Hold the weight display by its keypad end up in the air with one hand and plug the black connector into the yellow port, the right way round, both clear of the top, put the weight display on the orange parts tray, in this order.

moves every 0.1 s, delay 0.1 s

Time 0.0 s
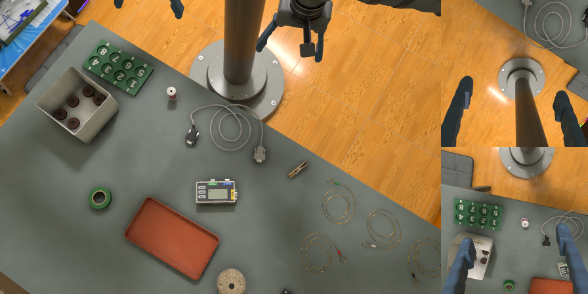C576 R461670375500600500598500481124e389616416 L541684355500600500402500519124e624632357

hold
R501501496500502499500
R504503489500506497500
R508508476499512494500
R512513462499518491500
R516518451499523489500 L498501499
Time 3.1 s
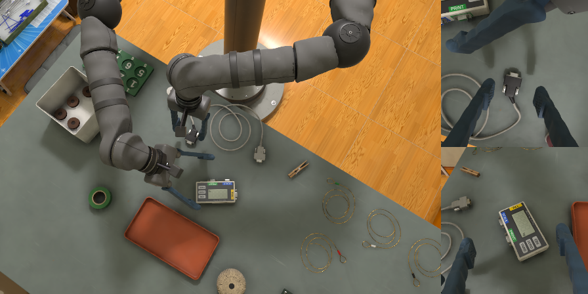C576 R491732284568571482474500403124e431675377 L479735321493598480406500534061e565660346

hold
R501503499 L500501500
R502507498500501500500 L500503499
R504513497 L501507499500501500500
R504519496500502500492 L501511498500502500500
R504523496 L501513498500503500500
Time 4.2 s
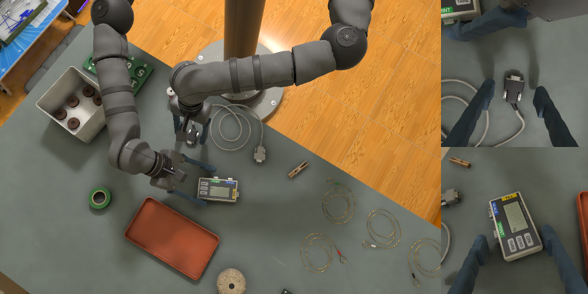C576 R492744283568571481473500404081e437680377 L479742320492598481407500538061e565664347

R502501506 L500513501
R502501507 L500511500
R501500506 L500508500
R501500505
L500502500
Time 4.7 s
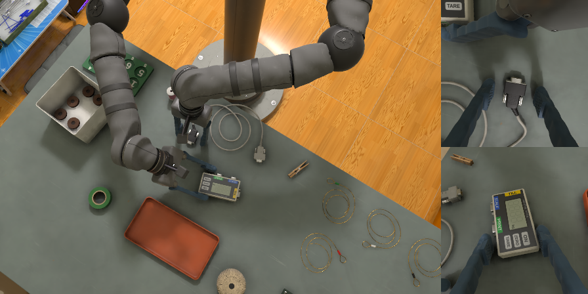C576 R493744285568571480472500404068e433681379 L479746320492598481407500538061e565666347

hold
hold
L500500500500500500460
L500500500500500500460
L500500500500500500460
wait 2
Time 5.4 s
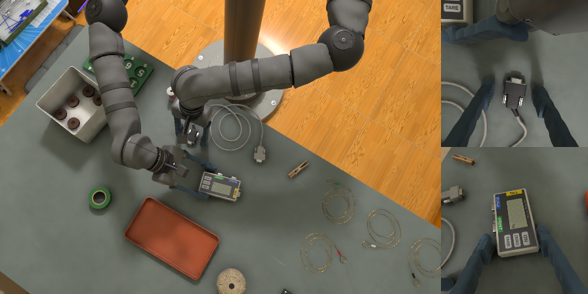C576 R493744286568571480472500404068e432681379 L480746320492598481407500538046e565666347

L500500500500500500460
L500500500500500500490
L500500500500500500490
L500500500500500500490
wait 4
R497500499500499500500
R495500498500498500460
R495500498500498500460
R497500499500499500460
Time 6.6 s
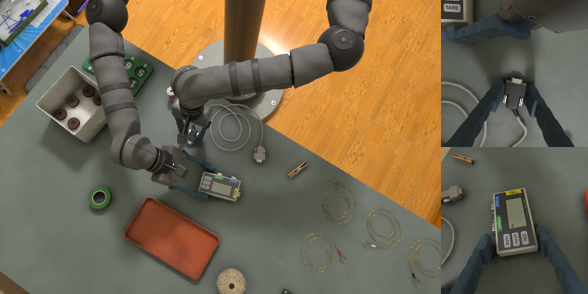C576 R492744285568571481474500404068e433681378 L480746320492598481407500538031e565666347

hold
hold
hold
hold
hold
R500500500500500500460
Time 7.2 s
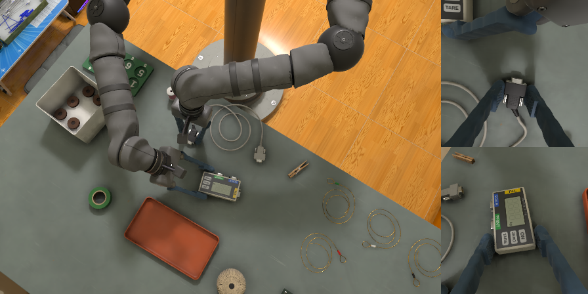C576 R492744285568571481474500403059e434681378 L480746320492598481407500538031e565666347

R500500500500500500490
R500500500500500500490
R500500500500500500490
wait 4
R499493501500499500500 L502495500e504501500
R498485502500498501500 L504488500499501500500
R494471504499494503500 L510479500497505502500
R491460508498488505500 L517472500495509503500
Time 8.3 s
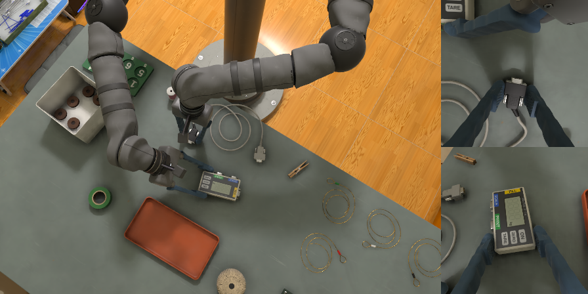C576 R491740286568571483476499403059e432679378 L481744320492598480408500539031e567665347

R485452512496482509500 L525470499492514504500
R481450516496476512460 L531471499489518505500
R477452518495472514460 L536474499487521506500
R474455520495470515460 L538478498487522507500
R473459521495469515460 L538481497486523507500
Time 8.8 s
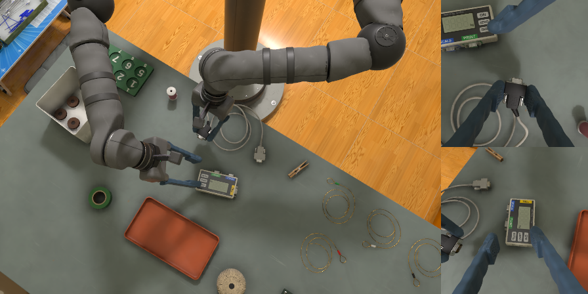C576 R484722291559581497507491401023e429663375 L493733319478593469420501560031e589659345

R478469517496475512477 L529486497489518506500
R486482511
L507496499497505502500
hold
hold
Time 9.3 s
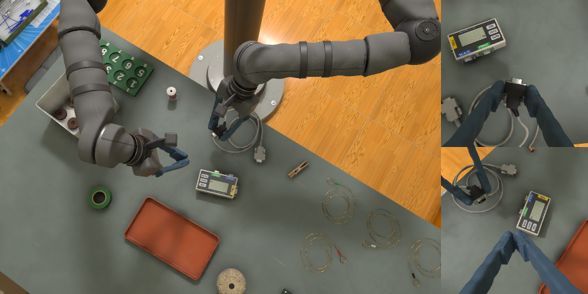C576 R478714296550586506529489405000e429655374 L500729319468588464430504571031e603658347

hold
R504503497501504498540 L500500500
R509508494501510496540
R517519488503518492540
R523528483504526488540
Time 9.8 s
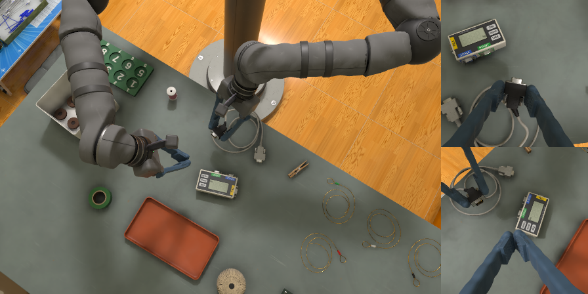C576 R480716294553584503521490403002e429657374 L500729319468588464430504571031e603658347

R526538481506530484540
R526542481507531483540
R520538484506527485540
R514530488505521488530
R508518493502513492500
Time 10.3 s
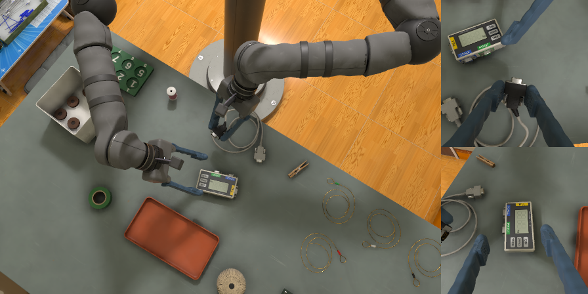C576 R489731288567573487483498401088e429673377 L500729319468588464430504571031e603658347

hold
hold
hold
R500501500
hold
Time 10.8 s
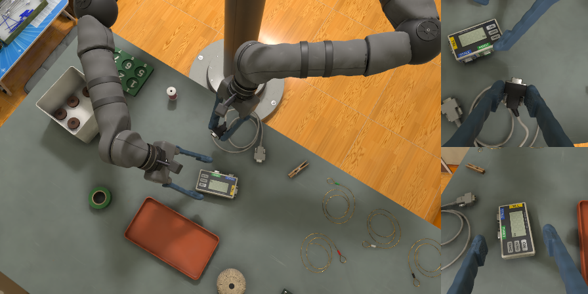C576 R490733287569571484477500403088e428676378 L500729319468588464430504571031e603658347

R500501500
R500505500
R500509500
R501516500
R501521499
R500523499
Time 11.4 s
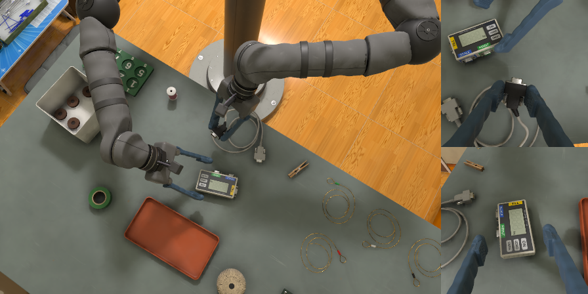C576 R490737287569571484477500403088e430677378 L500729319468588464430504571031e603658347

R500522500
R500518500
R500514500
hold
hold
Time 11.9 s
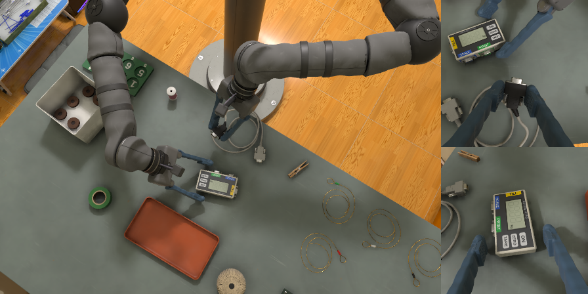C576 R490744286569570484477500403088e433680378 L500729319468588464430504571031e603658347

hold
R500501500500501500460
R500500500500501500460
R500500500500500500460
hold
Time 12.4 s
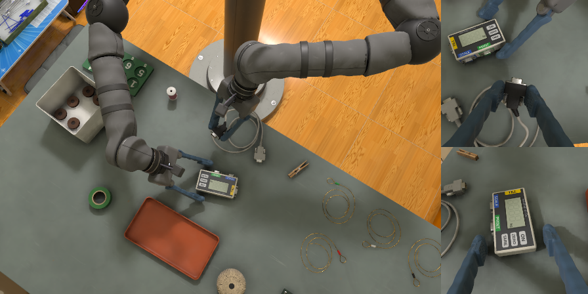C576 R490744286569570483477500403088e433681378 L500729319468588464430504571031e603658347

hold
R500500500500500500460
R500500500500500500490
R500500500500500500490
R500500500500500500490
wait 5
R499493501 L500499500500501500500
R497485502500499501500 L500499501499503501500
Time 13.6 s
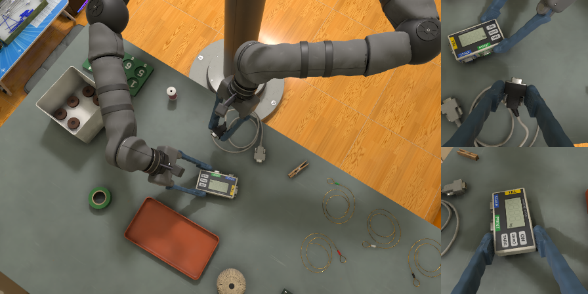C576 R490744286569570483477500403059e433680378 L500729319468588464430504571031e603658347

R491472505499495503500 L500498501498505502500
R486461509499490506500 L501497502497507502500e510496502
R479453514498484509500 L500498503496508503500e511493502
R473451518497480512500 L500498503496509503500e511492502
R467452522496477513500 L498499503496509503500e510496503
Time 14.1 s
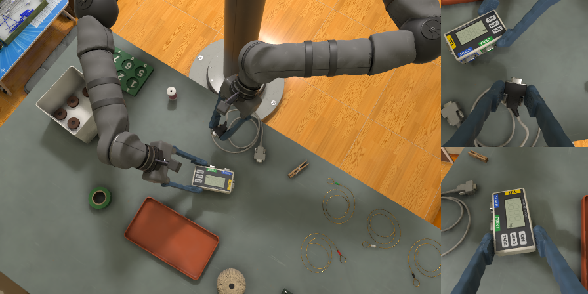C576 R486732289565575489488496401059e426670378 L500728319463586464436504577031e606657348

R463454524496475514500 L496499502496510503500e509500503
R460458525496473515500 L492498501496510503500e505499501
R459462525496473516500 L489497499496509503500e501497500
R462469524496473516500 L487496496497508503500e497493499
R465476522496474516500 L485495495497507503500e494492498
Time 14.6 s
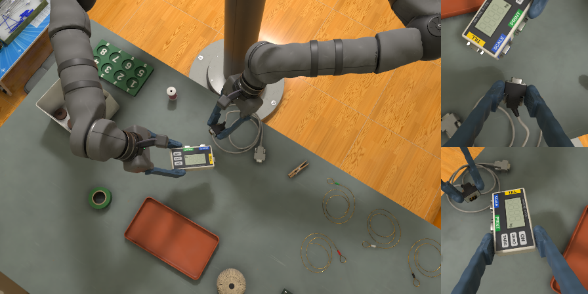C576 R471715299550587503523491403059e420654378 L497728320455582465446506584031e608656348

R473484517497478513500 L487495495498506503500
R481490512498484510500 L490496496498504502500
R488494507499490506500
L497498499
hold
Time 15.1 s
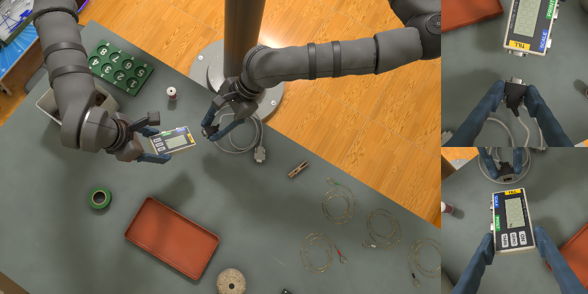C576 R462710304534593510547492412059e419647379 L493726318451580466451507587031e606654348

hold
hold
L498499499
L496498498
L493497496
L491495495
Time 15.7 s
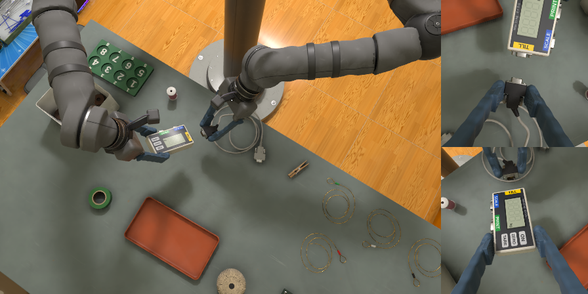C576 R462710304534594511548492413059e419646378 L492726318451580466451507587031e605654348

L489494494
L488494494500501500500
L489495494
L492496495
hold
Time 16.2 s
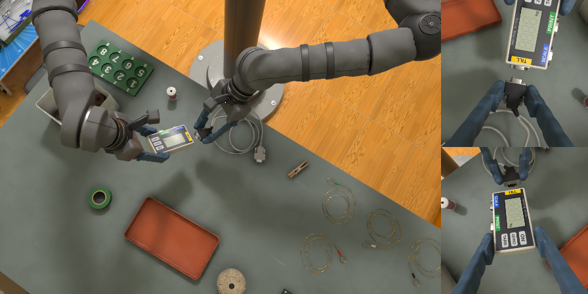C576 R462710304534594511548492413059e419646378 L488724315450580466452507587031e601653346

hold
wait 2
L499500500
L498499499500499500500
L496498499
L494497498501499499500
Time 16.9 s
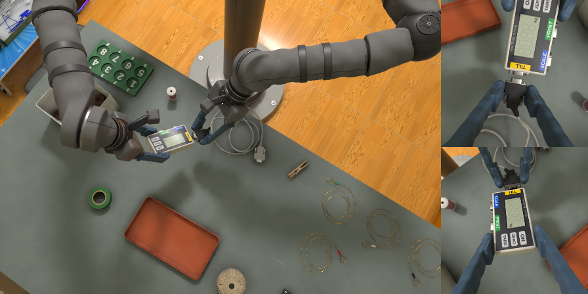C576 R462710304534594511548492413059e419646378 L487723315450580466452507587031e600653346

L493496497
L491495495
L489494494
L487492494
L487491494
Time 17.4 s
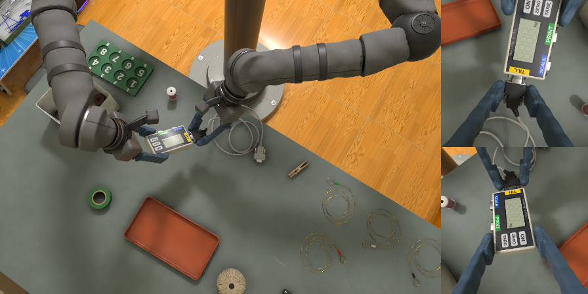C576 R461710304533594510548492413059e419646379 L485722314452581467451507587031e597651345

L487491494
R507502503
hold
hold
L495495498
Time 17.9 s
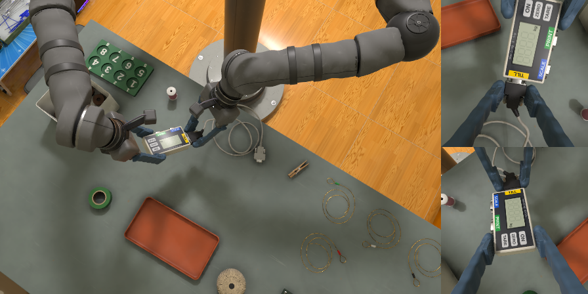C576 R460709303532594509548492412059e419646379 L483721313453582467451507587031e595651345

L500497500
L504500503
L507501504
L507502504
hold
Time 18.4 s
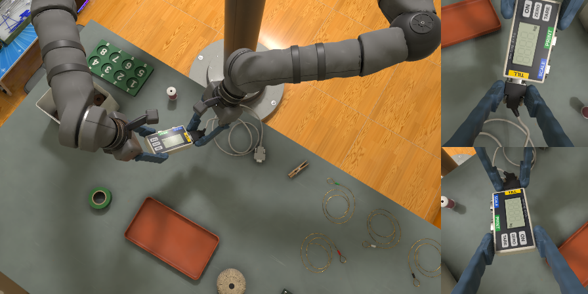C576 R461710304533594510548492413059e419646379 L485722314452581466451507587031e597651346

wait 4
L500500500
L499500499500500500530
hold
hold
hold
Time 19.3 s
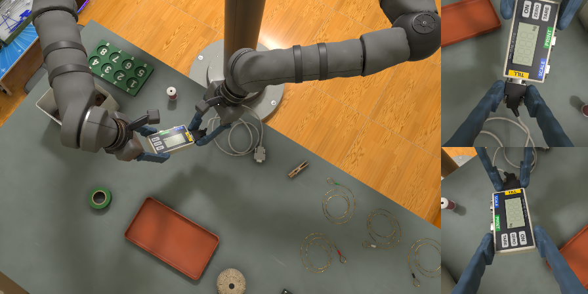C576 R462710304534594510548492413059e419646378 L485722314451580466451507587035e598652346

hold
hold
L500499501
L503493503
L508486506
L516474511
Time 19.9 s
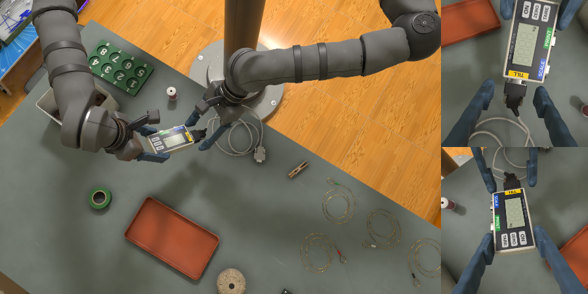C576 R462710304534594511548492413059e419646378 L485721314451580466451507587062e599651346

L521466515
R500500499500502499500 L522464515
R499500496500504498500 L519468513
R498501489500510496500 L513479509
R497502481499517494500 L508488505
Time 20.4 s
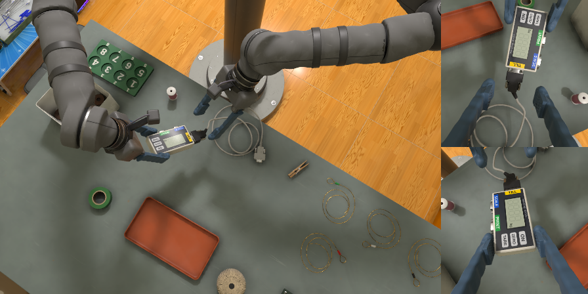C576 R462710304535593510546492412059e419647378 L493709319451580466451507587062e607643348

R495504472498525491500
R493506465497530489500
R492509459497534488500
R491512456497535488500
R491515454497536487500
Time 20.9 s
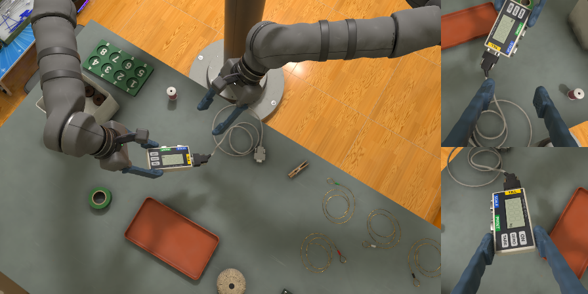C576 R460712292546588493511486402059e418654379 L494707320451580466451507587062e608642349

R490517453497536487500
R490520454496536487500
R490522455496536488500
R490525457496537488500
R490527459496536488500
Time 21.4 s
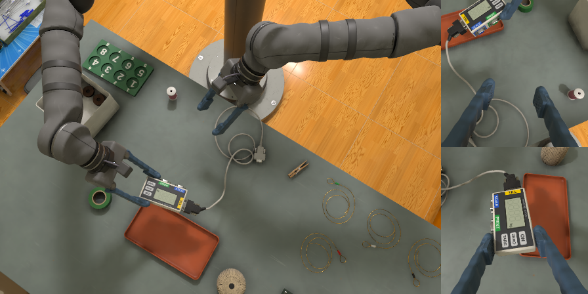C576 R456720274550579466461485409059e420664379 L494707320451580466451507587062e608642349

R491530463497534488500
R492531467497530490500
R494531474497522492500
R495528480498515495500
R497522487
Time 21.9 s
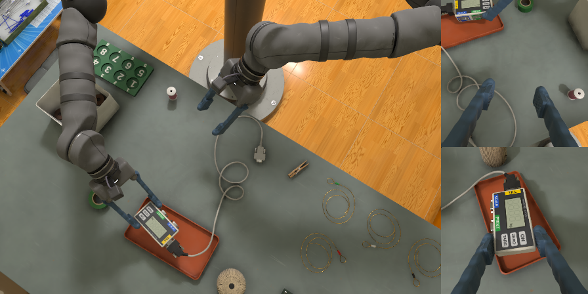C576 R453732260542571444427491432059e425674379 L494707320451580466451507587062e608642349

R498515492499504499500
hold
R500504498499501500500
hold
hold
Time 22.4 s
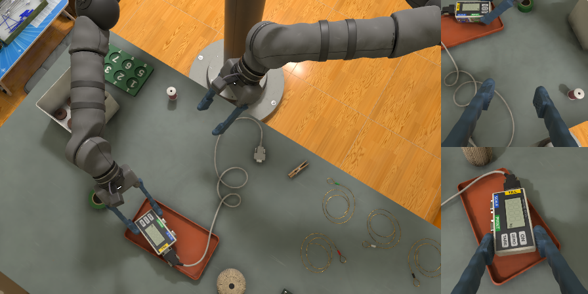C576 R452737258541570442423491436059e429676378 L494707320451580466451507587062e608642349

hold
R500502501500501499500
R500504501501501498500
R500508502502501497500
R501510501502501497500
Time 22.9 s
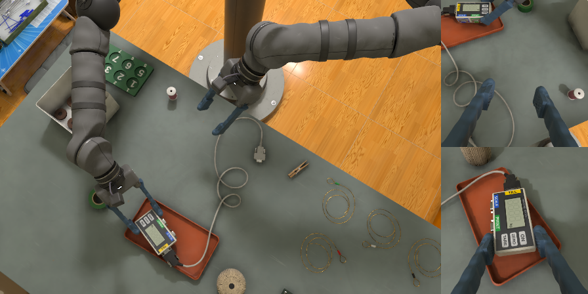C576 R452738258541570442423493437059e430676378 L494707320451580466451507587062e608642349

R501512501
R501511501
R500510500500501499500
R500507500
R500505500
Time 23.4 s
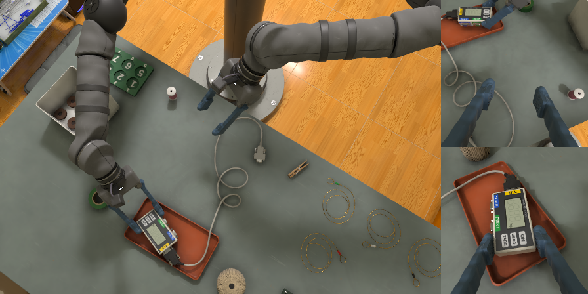C576 R453743258542570442422496438059e434677377 L494707320451580466451507587062e608642349

hold
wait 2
R500501500500500500510
R500501500500500500509
hold
hold
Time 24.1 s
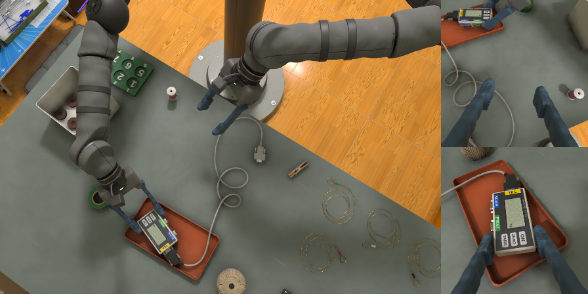C576 R453743258542570442422496438059e435677377 L494707320451580466451507587062e608642349

hold
hold
R499497499
R499493499
R499485500
R499477502
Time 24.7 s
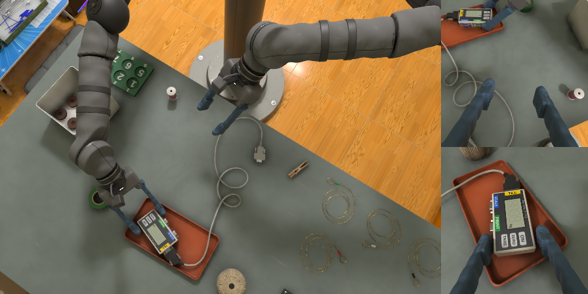C576 R453742258542570442422496438068e433677377 L494707320451580466451507587062e608642349

R497469505500500500532
R493461510
R489457515
R486455520
R487460521
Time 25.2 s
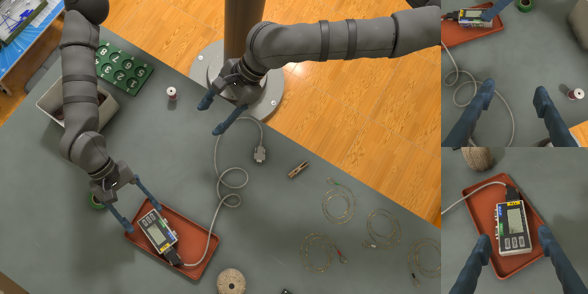C576 R450729261541570442421495438096e417672383 L494707320451580466451507587062e608642349

R489467518
R492478512
R496487506
R498494503
hold
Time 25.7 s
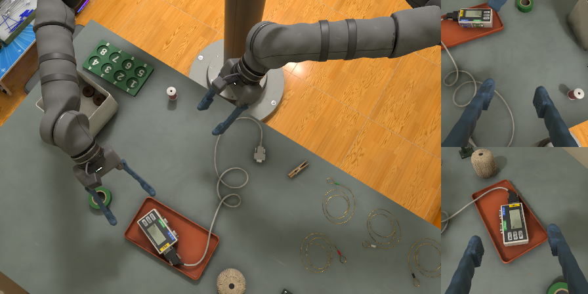C576 R446718267542570442422495438100e409668387 L494707320451580466451507587062e608642349

hold
hold
hold
hold
hold
